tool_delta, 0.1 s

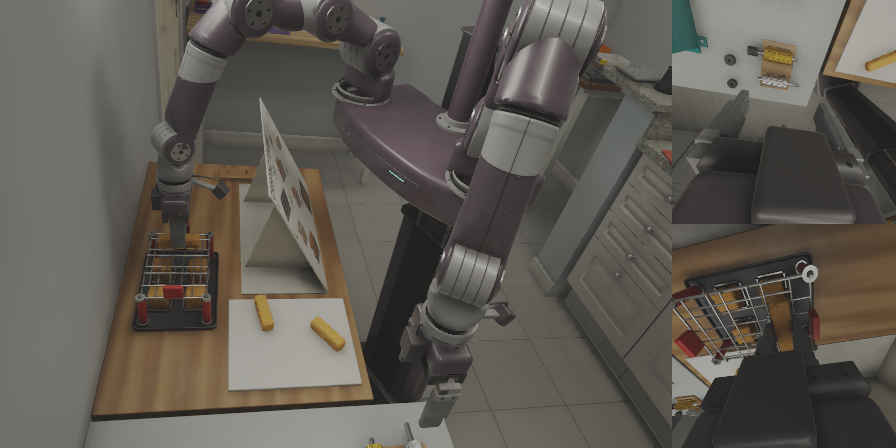R -220 716 814, 1 100 1, -16 0 99, 25. L 213 596 421, 0 100 1, -16 -1 99, 94. Base. Camera 822, 10 61 79, 99 -15 0

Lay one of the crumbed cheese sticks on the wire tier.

R500499503500501500498 L500500500 B500500500
